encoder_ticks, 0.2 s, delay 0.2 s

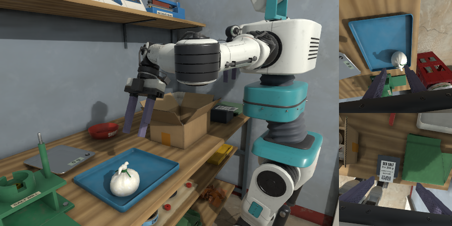R joints 138 55 -125 123 -65 82 51, 360 -242 243, 1 0 -100, 13 -99 0, 128. L joints 122 96 -120 126 67 -109 124, 293 526 167, -6 43 -90, -99 -12 0, 54. Torso joints 395. Base. Camera -202 899 400, 65 -71 -28, -74 -67 -3
3618,2674,627,3450,1306,2981,2623,128,3434,3143,684,3486,2812,807,3457,54,395,0,0,2048

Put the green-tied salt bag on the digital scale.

3618,2675,627,3451,1306,2981,2623,128,3413,3154,686,3402,2818,802,3537,54,395,0,0,2048
